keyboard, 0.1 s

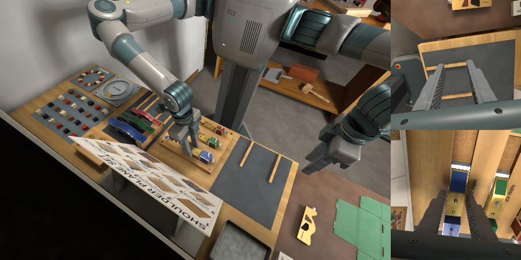R 7 605 339, 18 98 -11, 53 0 85, 38. L 363 480 224, 0 100 0, -53 0 -85, 40. Base. Camera 649, 3 81 58, 100 -3 0

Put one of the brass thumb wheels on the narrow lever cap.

R> r2 z7
